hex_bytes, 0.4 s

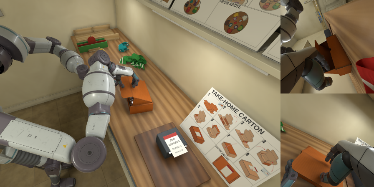R -67 628 710, 11 99 3, 97 -12 22, 44, tips 26 27 153, 30 91 154, 6 91 154. L -141 691 840, 91 16 39, -41 14 90, 26, tips 21 -36 153, 30 -81 154, 6 -84 154. Base. Camera 1659, 1 70 71, 100 -2 0

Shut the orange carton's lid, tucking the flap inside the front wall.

800800800800800800A697DA7FC80380080080080080080078C8E88177AFB2B80E79A7FF8B380180075080D7FE7017F87FF802803
